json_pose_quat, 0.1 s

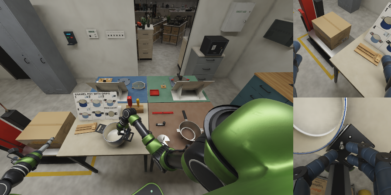R 540 -87 1029, -1 -1 -100, 0 -100 1, 13, tips 0 -16 145, 12 14 147, -12 15 146. L 562 367 1265, 82 22 -53, 25 -97 0, 126, tips 0 75 145, 12 -74 147, -12 -74 147. Base. Camera 104 -39 1848, 61 -35 -71, -50 -87 0
{"right": {"position": [0.540, -0.087, 1.029], "rotation": [0.006, 1.000, 0.000, -0.003], "gripper": 0.013, "thumb": [0.000, -0.016, 0.145], "index": [0.012, 0.014, 0.147], "middle": [-0.012, 0.015, 0.146]}, "left": {"position": [0.562, 0.367, 1.265], "rotation": [0.062, -0.867, -0.112, -0.481], "gripper": 0.126, "thumb": [0.000, 0.075, 0.145], "index": [0.012, -0.074, 0.147], "middle": [-0.012, -0.074, 0.147]}, "base": [0.000, 0.000, 0.000]}

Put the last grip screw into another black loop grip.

{"right": {"position": [0.540, -0.087, 1.018], "rotation": [-0.002, 1.000, 0.000, 0.001], "thumb": [0.000, -0.016, 0.146], "index": [0.012, 0.015, 0.147], "middle": [-0.012, 0.015, 0.147]}, "left": {"rotation": [0.062, -0.868, -0.113, -0.480]}}
